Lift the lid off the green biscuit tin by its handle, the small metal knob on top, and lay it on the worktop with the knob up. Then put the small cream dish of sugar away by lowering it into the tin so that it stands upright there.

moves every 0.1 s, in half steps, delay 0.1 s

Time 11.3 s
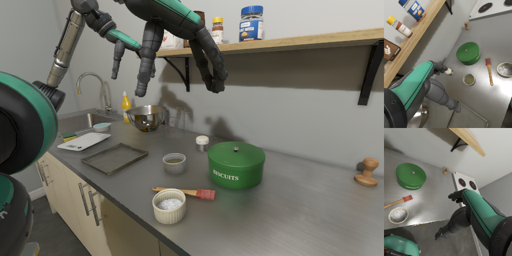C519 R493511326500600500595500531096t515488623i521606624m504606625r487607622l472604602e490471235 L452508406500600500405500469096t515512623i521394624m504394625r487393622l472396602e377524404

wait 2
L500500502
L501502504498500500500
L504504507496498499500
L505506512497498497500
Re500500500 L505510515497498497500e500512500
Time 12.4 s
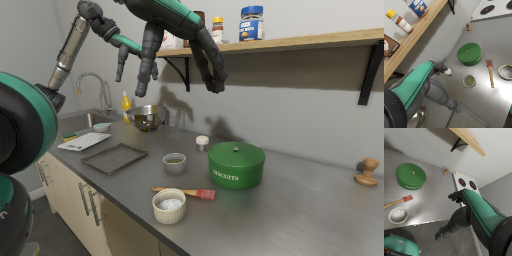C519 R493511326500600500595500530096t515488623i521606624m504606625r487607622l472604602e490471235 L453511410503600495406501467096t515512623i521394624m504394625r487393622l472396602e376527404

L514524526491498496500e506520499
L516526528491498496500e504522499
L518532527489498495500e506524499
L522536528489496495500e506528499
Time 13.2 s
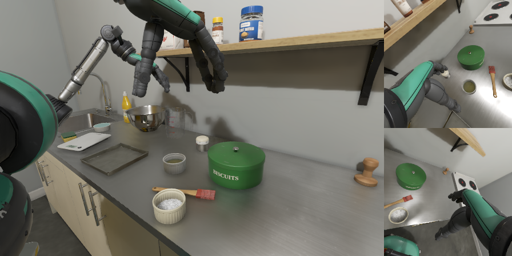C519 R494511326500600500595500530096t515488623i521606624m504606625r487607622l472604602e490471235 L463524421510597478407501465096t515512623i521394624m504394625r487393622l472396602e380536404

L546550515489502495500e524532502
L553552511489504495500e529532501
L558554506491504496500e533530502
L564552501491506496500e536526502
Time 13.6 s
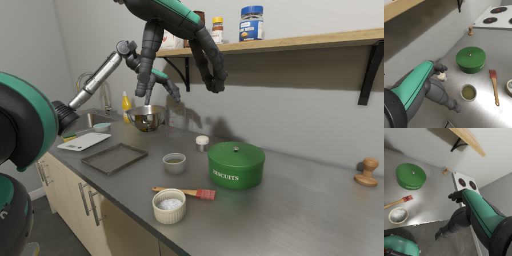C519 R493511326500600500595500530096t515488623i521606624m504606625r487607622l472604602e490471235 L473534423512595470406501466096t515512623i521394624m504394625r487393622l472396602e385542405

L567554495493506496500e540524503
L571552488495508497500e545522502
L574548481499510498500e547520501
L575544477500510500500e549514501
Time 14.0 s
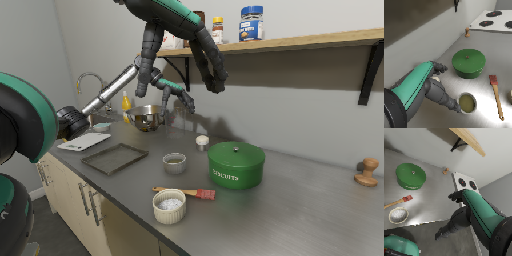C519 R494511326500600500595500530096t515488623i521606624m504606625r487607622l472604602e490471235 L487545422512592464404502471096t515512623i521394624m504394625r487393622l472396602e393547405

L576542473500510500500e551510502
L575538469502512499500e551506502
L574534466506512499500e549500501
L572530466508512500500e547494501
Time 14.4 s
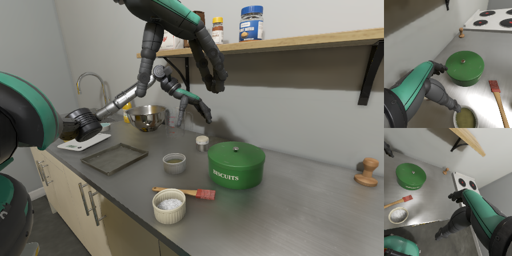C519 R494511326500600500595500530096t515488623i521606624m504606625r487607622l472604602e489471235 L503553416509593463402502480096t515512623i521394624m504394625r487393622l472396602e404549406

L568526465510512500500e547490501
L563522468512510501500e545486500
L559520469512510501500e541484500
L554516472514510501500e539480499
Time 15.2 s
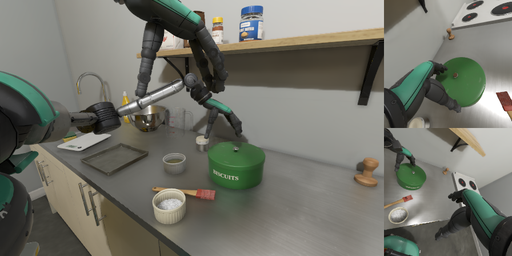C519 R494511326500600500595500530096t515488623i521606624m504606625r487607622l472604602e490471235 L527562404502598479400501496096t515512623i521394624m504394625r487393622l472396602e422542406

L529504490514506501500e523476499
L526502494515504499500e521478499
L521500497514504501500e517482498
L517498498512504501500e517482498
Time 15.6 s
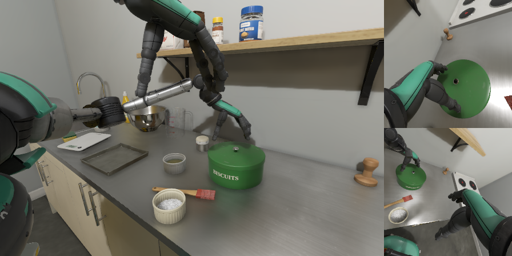C519 R494511326500600500595500530096t515488623i521606624m504606625r487607622l472604602e490471235 L534563402500600490400500501096t515512623i521394624m504394625r487393622l472396602e428538405

L513500499510504500500e513484499
L510498500508502500500e506486499
L508498502506500499500e506490499
L506500501504500499500e506496499
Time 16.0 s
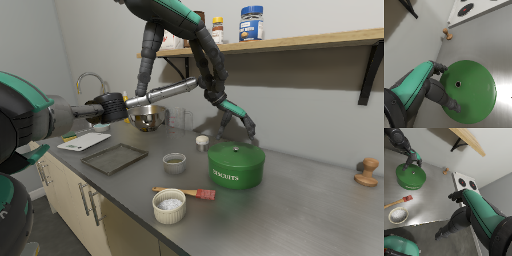C519 R494511326500600500595500530096t515488623i521606624m504606625r487607622l472604602e489471235 L537563402500600498400500504096t515512623i521394624m504394625r487393622l472396602e430534405

Le502498500
hold
hold
hold
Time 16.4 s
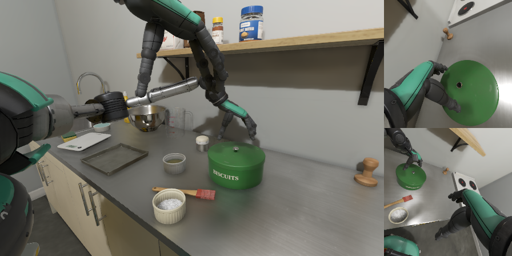C519 R494511326500600500595500530096t515488623i521606624m504606625r487607622l472604602e490471235 L538563402500600500400500504096t515512623i521394624m504394625r487393622l472396602e431534405

hold
L499500494t500498501i500502501m500502500r500502500l500501501
L501502488t500493501i500507501m500508500r500508500l500505503
L499504485t500489501i500511501m500512500r500512500l500508504
L499506485t500488500i500513500m500512500r500512500l501508504
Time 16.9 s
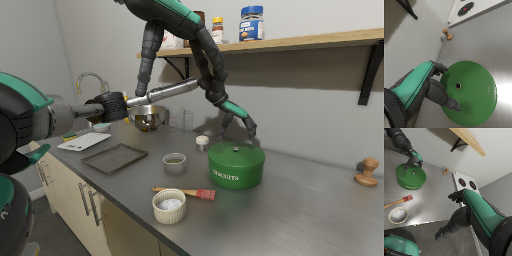C519 R494511326500600500595500530096t515488623i521606624m504606625r487607622l472604602e490471235 L538563401500600500400500503093t515507624i521400626m504399625r488399622l472399604e431534405

L498510489t500488500i500511500m500512500r500512500l501508504
L500516492t500488500i500511500m500512500r500512500l500508503
L499518494t500486500i500512500m500512500r500512500l500509502
L501518494t500487500i500511500m500512500r500512500l500512501
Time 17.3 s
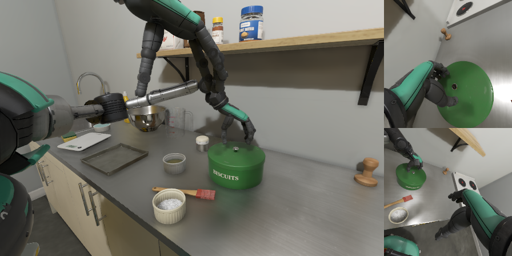C519 R494511326500600500595500530096t515488623i521606624m504606625r487607622l472604602e490471235 L538566399500600500400500503062t515492624i521415626m504415625r488415622l472410609e430535405

L500514498t500489500i500512500m500512500r500512500l500512500
L500512498t500492500i500505500m500505500r500505500l500511500
L498510500t500498500i500505500m500505500r500504500l500504500
L498510500t500498500r500502500l500503500
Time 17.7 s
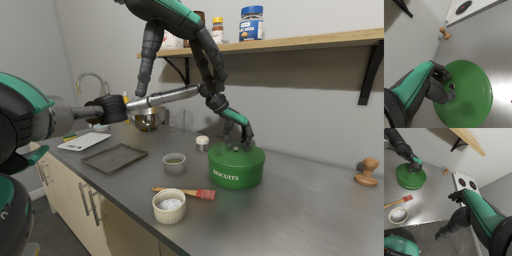C519 R494511326500600500595500530096t515488623i521606624m504606625r487607622l472604602e490471235 L538569398500600500400500504037t515479624i521427626m504427625r488426622l472425609e430536405

L500510500t500497499i500504499
L500508500t500499500i500501500
L500508500
L500508500
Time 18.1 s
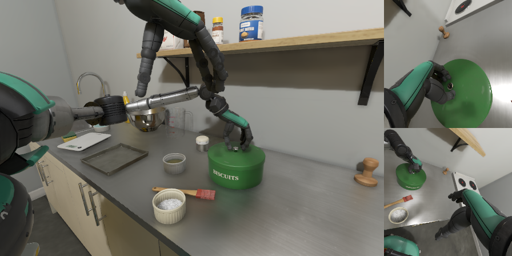C519 R494511326500600500595500530096t515488623i521606624m504606625r487607622l472604602e490471235 L538571398500600500400500504032t515477624i521430625m504429625r488428622l472426609e430536405

hold
hold
hold
L500504502t500495500i500506500m500505500r500505500l500505500
L500508502
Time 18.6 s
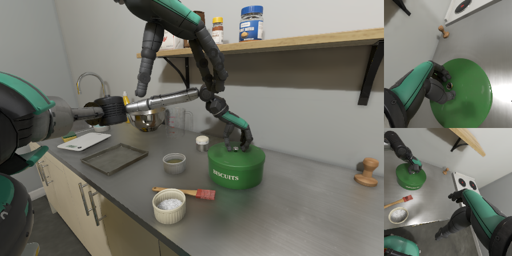C519 R494511326500600500595500530096t515488623i521606624m504606625r487607622l472604602e490471235 L538572398500600500400500504033t515478624i521430626m504429625r488428622l472426609e430537405

L500508502i500506500m500505500r500505500l500505500
Lt500501500i500507500m500505500r500505500l500505500
Lm500505500r500505500l500505500
Li500509499m500505500r500505500l500505500
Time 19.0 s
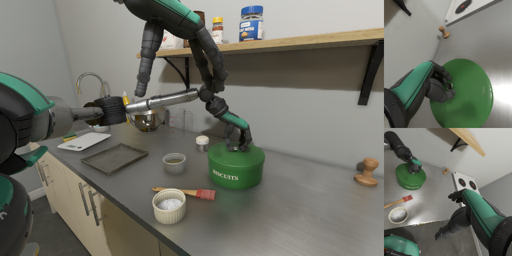C519 R493511326500600500595500530096t515488623i521606624m504606625r487607622l472604602e490471235 L538572398501600500400501503026t515475625i521434626m504436625r488435622l472433609e430537405

Li500509499m500505500r500505500l500506500
Li500509499m500505500r500505500l500506500
Li500509499m500505500r500505500l500506500
L498508501i500510499m500505500r500505500l500506500
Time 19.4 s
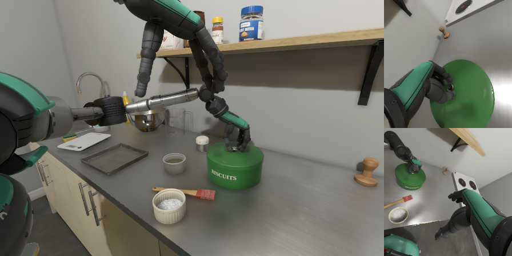C519 R493511326500600500595500530096t515488623i521606624m504606625r487607622l472604602e490471235 L538572398501600500400501503024t515479625i521439627m504442626r488441622l472440609e429537405

L498500501i500510499m500506500r500505500l501505500
L498490500t500492499i499507497m500500499r500507500l501505500
L500474498t500488498i499506497m500500499
L501460496t501484496i499506496m500501498
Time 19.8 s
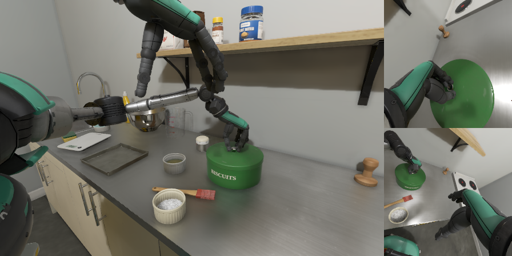C519 R494511326500600500595500530096t515488623i521606624m504606625r487607622l472604602e490471235 L538571398500600500400500503016t515478625i521447626m504447626r487448622l473447610e429537405

L502462490t501490498i499505498m500501499
L503472488i499506498m500502499
L504484491i499507498
Lt501491498i500508497m500503498
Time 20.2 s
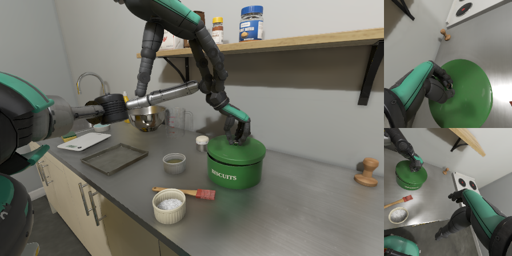C519 R493511326500600500595500530096t515488623i521606624m504606625r487607622l472604602e489471235 L538565397500600500400500504013t515474624i521445626m504446625r488451622l473448609e431535404

Lt501490498i500509497
Lt501489497m500504498
L499498498
L503494486500502500500i499508497
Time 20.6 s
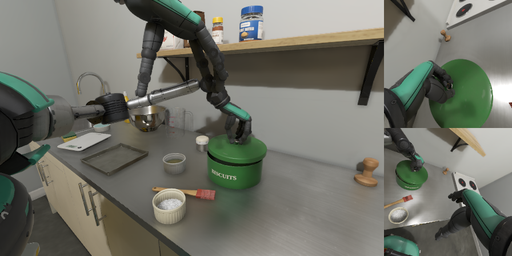C519 R494511326500600500595500530096t515488623i521606624m504606625r487607622l472604602e490471235 L538564397500600500400500504013t515474624i521446626m504446624r488451622l473448609e431535404

L509490471500504500500i499507497m501503499
L519490445500510500500
L524492424500516500500e534498486
L531496405500520500500i499509497e542496481
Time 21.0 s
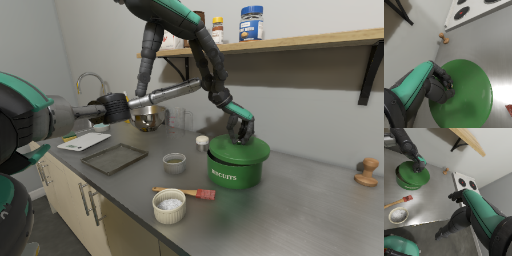C519 R493511326500600500595500530096t515488623i521606624m504606625r487607622l472604602e490471235 L540562391500600500400500507013t515474624i521446626m504446625r488451622l473448609e434535403

L533496397500524500500
L534500393500528500500
L533500395500530500500t502489498i499507497
L535502395500530500500
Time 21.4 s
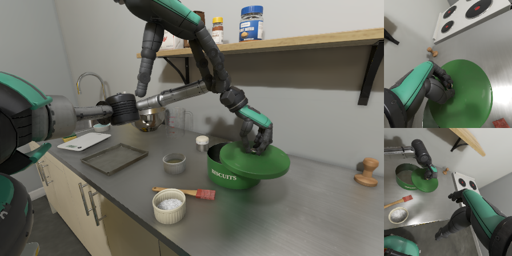C519 R494511326500600500595500530096t515488623i521606624m504606625r487607622l472604602e490471235 L546562370500600500403500524013t515474624i521446626m504446625r488451622l473448609e443535398

L533506397498530500500
L528524410498526500500i500509496
L521546429500522500500e532514469
L513574454500518500500e518524477
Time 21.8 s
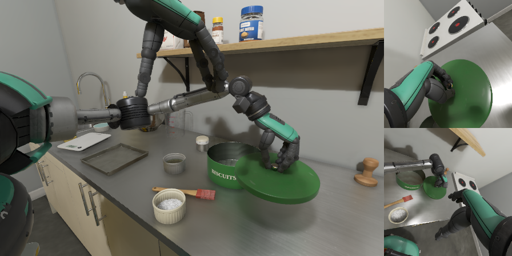C519 R494511326500600500595500530096t515488623i521606624m504606625r487607622l472604602e489471235 L552564349500600500410500543013t515473624i521445626m504446625r488451622l473448609e454537390

L508590475500516500500e504534484
L502592490500510500500
L500578498
L498556500
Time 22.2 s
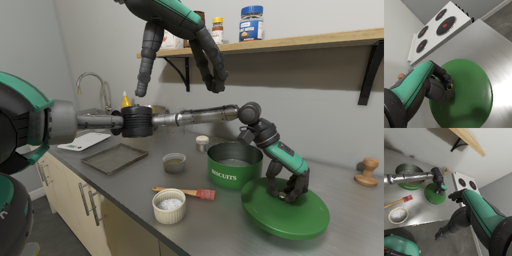C519 R494511326500600500595500530096t515488623i521606624m504606625r487607622l472604602e490471235 L555581342499600500415499553013t515474624i522446625m504446625r488451622l473448609e456543386

L498536500
L498522500i499508497
L500516500i499506498
L498514501
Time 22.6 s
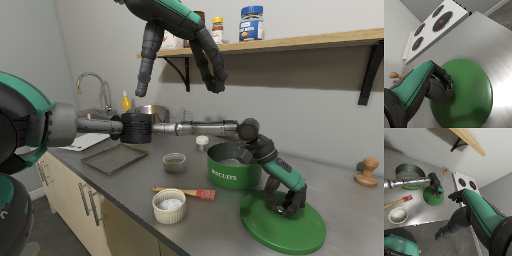C519 R494511326500600500595500530096t515488623i521606624m504606625r487607622l472604602e490471235 L555589342500600500415500553013t515474624i522446625m504446625r488451622l473448609e456547385

R502500500
hold
hold
L500510500t501491498i499504499
L500506500t500497500i500501500m500501500
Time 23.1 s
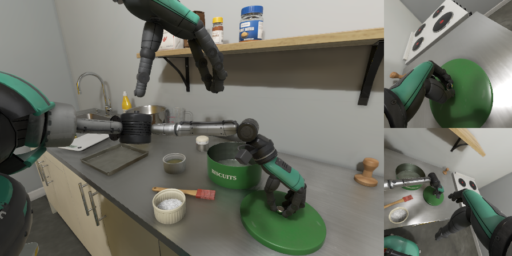C519 R493511326500600500595500530096t515488623i521606624m504606625r487607622l472604602e490471235 L555589342500600500415500553013t515474624i521446625m504446625r488451622l473448609e455547385

L500502500t500501500i500499500m500499500r500499500l500499500
L500498500t500501500i500498500m500498500r500498500l500498500
Lt500502500i500497500m500498500r500497500l500497500
L500494498t500502500i500497500m500497500r500497500l500497500
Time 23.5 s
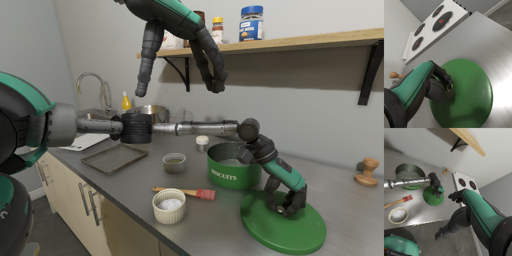C519 R494511326500600500595500530096t515488623i521606624m504606625r487607622l472604602e490471235 L555589342499600500415500553016t514476624i521445625m504445625r488450622l473447609e456547385

L499484498t501505500i500492500m500492500r500493500l501494500
L498472500t501508500i500485500m500488500r500488500l499485500
L496454501500502500500t500512500i500479499m500485500r500477500l499481501
L491442502500504500500t500514500i499474498m500484500r500475500l499477500
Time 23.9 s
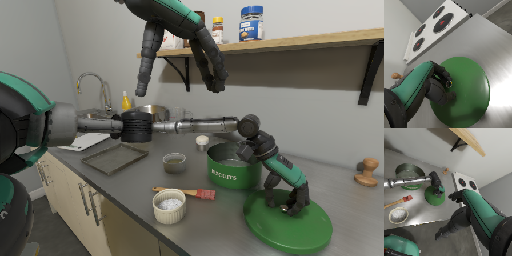C519 R494511326500600500595500530096t515488623i521606624m504606625r487607622l472604602e490471235 L554586342499600500415499553033t515482624i522433625m504434625r488440622l473436610e456546385

L472446504500508500500t500516500i499477499m500482501r500475500l500480499
L452460505500512500500t500516500i500484500m500482501r500483500l500482498e469486534
L426478509500518500500t500515499i500487501m500480500r500483499l501485496e448494545
L407490511500526502500t500513498i500491501m500480499r500485499l501487495e435500550
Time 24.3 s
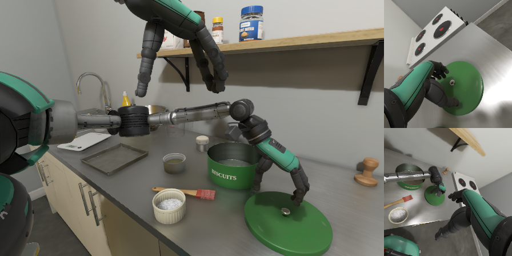C519 R494511326500600500595500531096t515488623i521606624m504606625r487607622l472604602e490471235 L547576343500600501419500559078t515502625i521406624m504412626r487410622l472409609e453542389

L394500512500530502500l500490495
L390502513500532502500i500498500r500494500l499493497
L390498513500534502500t500501500i500497499r500496500
L390498513500536502500t500499500
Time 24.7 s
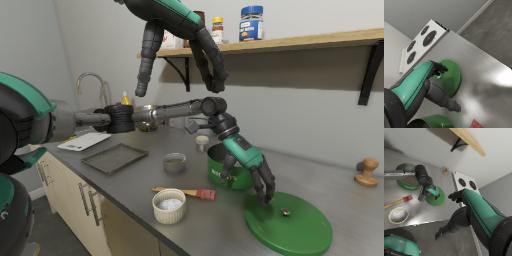C519 R494511326500600500595500530096t515488623i521606624m504606625r487607622l472604602e490471235 L526576346501600501433500575096t515512623i521398625m504395625r487397621l472397603e438543400

L392500511500536502500i500498500
L392500511499536504500
L392500513499534504500
L392500513500530502500
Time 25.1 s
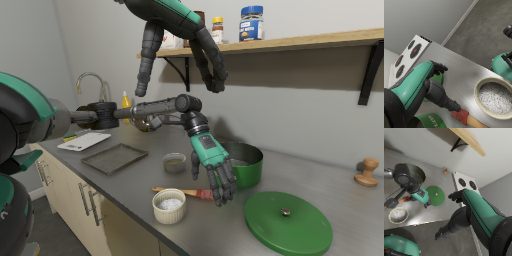C519 R494511326500600500595500530096t515488623i521606624m504606625r487607622l472604602e490471235 L504575349500600501454499589096t515511623i521395625m504395625r487395621l472398604e422541406

L399502511498524501500
L411506510500518502500
L437510508500512502500
L462514505
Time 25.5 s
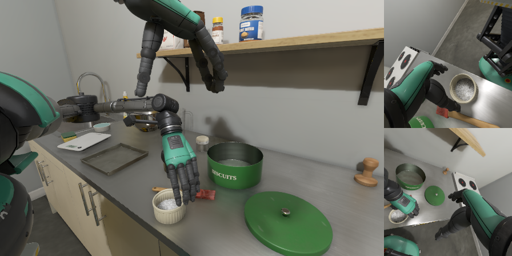C519 R493511326500600500595500531096t515488623i521606624m504606625r487607622l472604602e490471235 L484576352501600501469499595096t515511623i521396625m504395625r487395621l472398604e404535409

L483510502
L494504501
hold
hold
L500500500
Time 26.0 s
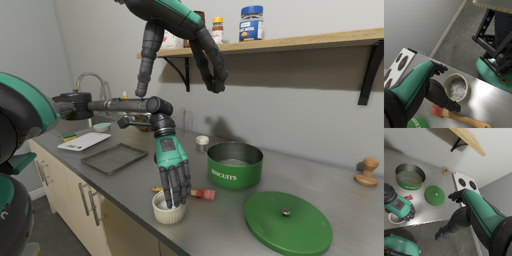C519 R494511326500600500595500530096t515488623i521606624m504606625r487607622l472604602e490471235 L481578352500600501470499595096t515511623i521396625m504395625r487395621l472398603e399532409

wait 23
L499510498
L499520498
L499528498
L499530498
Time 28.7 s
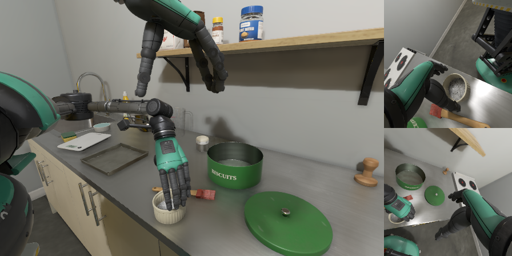C519 R494511326500600500595500530096t515488623i521606624m504606625r487607622l472604602e490471235 L481580352500600501470499595096t515511623i521396625m504395625r487395621l472398603e399533409

L499528498
L500524500
L500520500
L498518500
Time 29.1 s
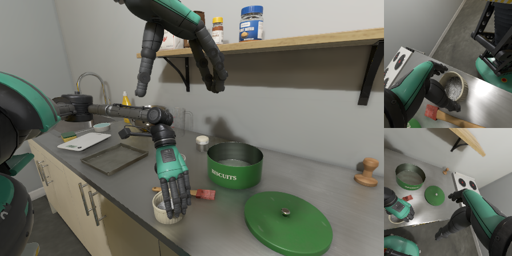C519 R494511326500600500595500530096t515488623i521606624m504606625r487607622l472604602e490471235 L481586352500600501470499595096t515511623i521396625m504395625r487395621l472398603e399534409

hold
L500504500
hold
hold
hold
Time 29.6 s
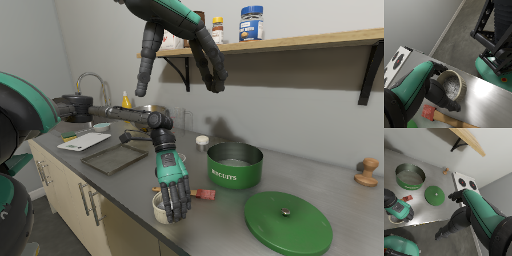C519 R494511326500600500595500530096t515488623i521606624m504606625r487607622l472604602e490471235 L480589352500600501470499595096t515511623i521396625m504395625r487395621l472398603e399534409

hold
Lt500491501i500504500m500504500r500504500l500503502
Lt500490501i500506500m500506500r500506500l500504502
Lt500491501i500506500r500506500
Lt500499500i500506500m500506500r500506500l500502501
Li500507500m500506500r500506500
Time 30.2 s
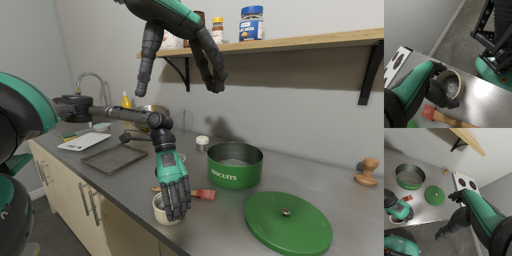C519 R494511326500600500595500530096t515488623i521606624m504606625r487607622l472604602e490471235 L480589352500600501470499595085t515501624i521402625m504401625r487401621l472402605e399534409

Li500501500r500506500
Lt500495501i500502501m500500501r500506500l500503502
Lt500484501i500505501m500501500l501506503
Lt500477501i500511501m500504500
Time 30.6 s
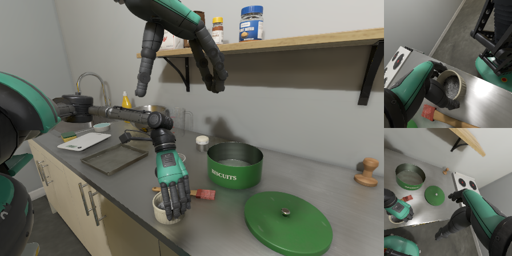C519 R494511326500600500595500530096t515488623i521606624m504606625r487607622l472604602e490471235 L480589352500600501470499595084t515503624i521405625m504403625r487408621l472404607e399534409

Lt501474500i500514501m500507500r500504500
L500496500
L500488498
L500474498t500476500i499514501r501505501
L500454498
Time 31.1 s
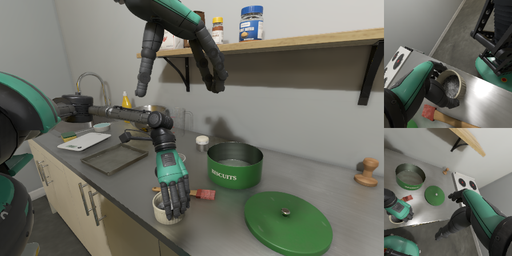C519 R494511326500600500595500530096t515488623i521606624m504606625r487607622l472604602e490471235 L480588352500600501470499595081t516500624i521405625m504404625r487408621l473408608e399534409

L500434500
L500414500r500503500
L500404498e505480503
L502410499500494502500
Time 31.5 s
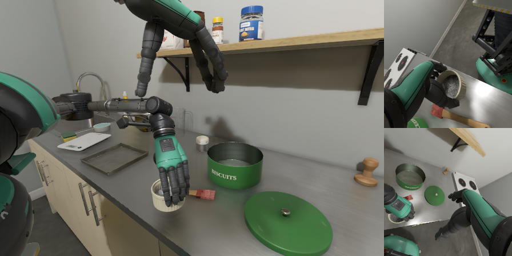C519 R494511326500600500595500530096t515488623i521606624m504606625r487607622l472604602e489471235 L480576352500600501470499595081t516500624i521405625m504404625r487409622l473408608e399532409

L504426501500488502500
L510450509500486500500
L521468517500488500500
L538484532500484500500
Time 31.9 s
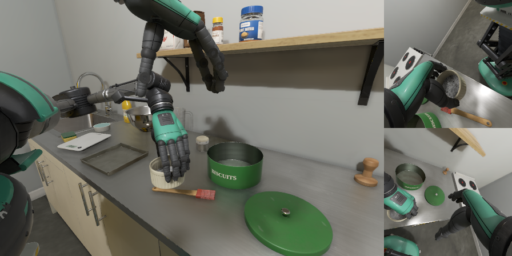C519 R494511326500600500595500530096t515488623i521606624m504606625r487607622l472604602e490471235 L481560352500600501464499593081t516500624i521405625m504404625r487408622l473408608e401529410

L551494543500478500500
L565500557500470500500
L570500562500466500500
L572498562500464498500
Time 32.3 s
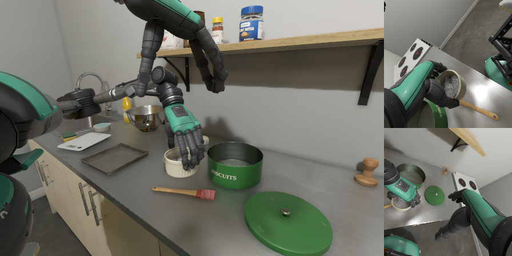C519 R494511326500600500595500530096t515488623i521606624m504606625r487607622l472604602e490471235 L491559361499600501450499587081t516500624i521405625m504404625r487408622l473408608e406531410

L570498560500464498500t499476500r501504500
L568498559502462499500
L568498559502462499500e536502496
L572498562502464499500e538500495
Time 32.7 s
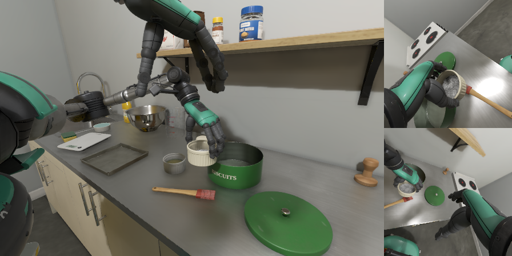C519 R494511326500600500595500530096t515488623i521606624m504606625r487607622l472604602e490471235 L506559373499600500429499571081t515500624i521405625m504404625r487408622l473408608e413533409

L575500565500464498500
L576500568500466498500
L575502565502468499500
L568506559502476499500
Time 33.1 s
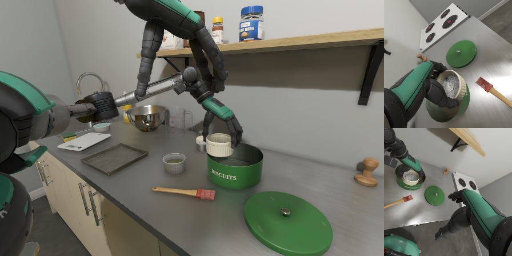C519 R494511326500600500595500530096t515488623i521606624m504606625r487607622l472604602e490471235 L522559386499600499414499550081t515500624i521405625m504404625r487408622l473408608e422534407

L554512548502482499500
L534518531
L517520516
L505512505
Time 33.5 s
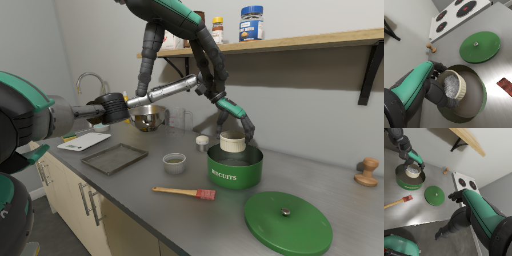C519 R494511326500600500595500530096t515488623i521606624m504606625r487607622l472604602e490471235 L534561396499600500408499538081t515500624i521405625m504404625r487408622l473408608e432535404

hold
hold
L500498500
hold
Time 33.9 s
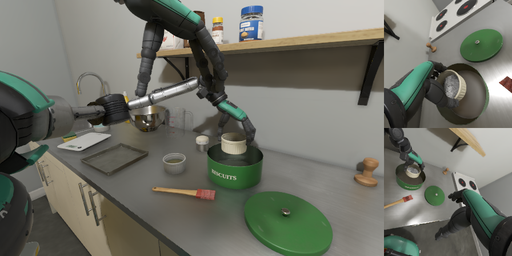C519 R494511326500600500595500530096t515488623i521606624m504606625r487607622l472604602e490471235 L534563397499600500408499538081t515500624i521405625m504404625r487408622l473408608e432536404

hold
L500508498
L500522498
L500540500
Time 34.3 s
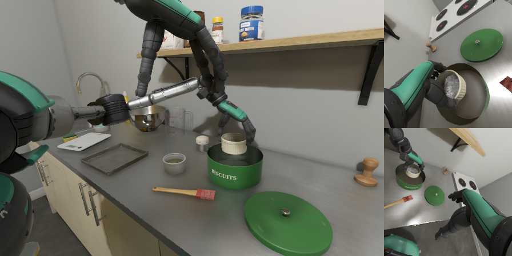C519 R494511326500600500595500530096t515488623i521606624m504606625r487607622l472604602e490471235 L535564397499600500408499538081t515500624i521405625m504404625r487408622l473408608e432536404

L500554502
L500564502e487514501
L500566502
L500558502
